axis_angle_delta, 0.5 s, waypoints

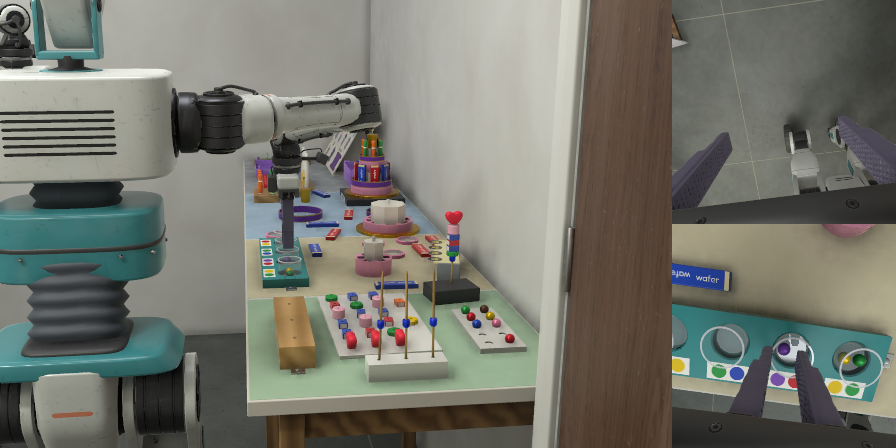R 476 -384 67, 0 0 -100, -100 1 0, 28. L 406 172 312, 0 0 -100, 0 -100 0, 128. Base. Camera -1308 -262 556, 96 -13 -24, -13 -99 0

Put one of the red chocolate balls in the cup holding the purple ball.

right position: -0.1 -0.1 0.8
base: 0.0 0.0 0.0
